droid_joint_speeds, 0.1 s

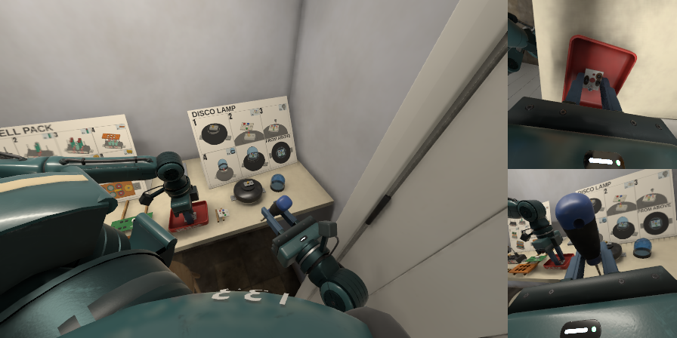R joints 6 9 -50 119 36 -28 -22, 344 154 140, 41 91 0, 91 -41 0, 27. L joints 103 103 -125 129 73 -74 -8, 260 407 16, 0 0 -100, 62 78 0, 30. Torso joints 408. Base. Head 33 40. Camera 100 46 495, 64 42 -64, 55 -83 0

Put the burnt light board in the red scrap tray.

[0.00, 0.00, 0.00, 0.00, 0.00, 0.00, 0.00, 1.00, 0.01, -0.01, 0.03, 0.00, 0.04, -0.04, -0.01, 0.59, 0.000, 0.000, 0.000, 0.00, 0.00, 0.00]
